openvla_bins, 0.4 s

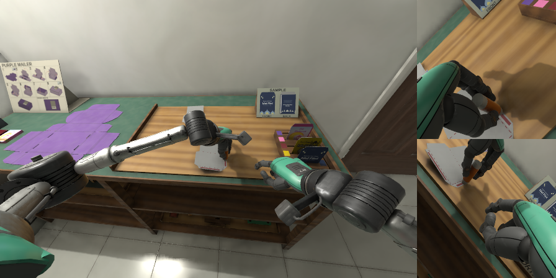R 178 129 421, 2 62 79, -28 -75 59, 0, tips 32 78 94, 28 110 121, 5 40 64, -10 37 58, -22 37 55. L 60 49 530, 16 72 67, -39 67 -63, 12, tips 16 -32 124, 21 -59 127, 4 -58 126, -21 -132 109, -20 -37 55. Base. Head 18 29. Camera 1205, -7 -74 -67

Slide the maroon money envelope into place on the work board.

128 128 128 128 128 128 0 128 128 128 128 128 128 128 128 128 128 128 128 128 128 128 128 133 123 129 138 135 0 128 128 128 128 128 128 128 128 128 128 128 128 128 128 128 128 128 128 128 128
